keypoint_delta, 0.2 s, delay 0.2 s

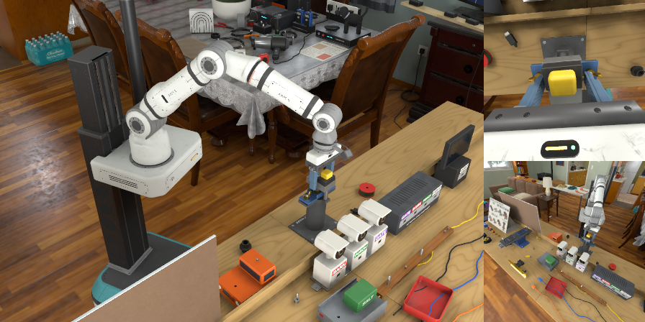R 233 931 1218, -1 100 0, -73 0 -68, 64. Base. Camera 1127, -1 57 82, 100 1 0

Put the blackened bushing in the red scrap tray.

R498432499
